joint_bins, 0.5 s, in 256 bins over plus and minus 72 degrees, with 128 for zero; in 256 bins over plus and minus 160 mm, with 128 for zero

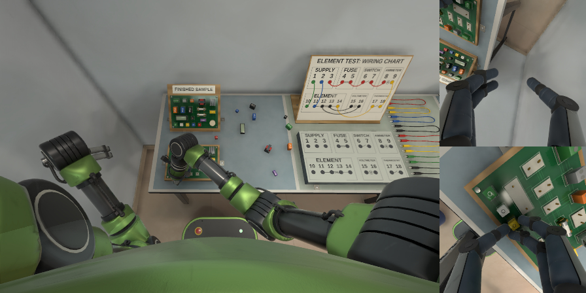R joints -48 12 80 33 -96 78, 358 154 -5, 14 -1 -99, 86 -49 13, 4, tips 0 -13 143, 12 17 147, -12 -1 141. L joints 34 -13 141 -25 -100 -105, 355 420 198, 42 -3 -91, -33 93 -18, 48, tips 0 33 145, 12 -32 147, -12 -32 147. Torso joints 667. Base. Head 0 65. Camera 93 2 851, 42 0 -91, 0 -100 0

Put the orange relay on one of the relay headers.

130 121 152 118 111 112 99 128 117 129 128 137 128 128 146 130 128 128 128 128 128 128 97 128 128 128 128 128 128 128 128 128 128 128 128 128 128 128
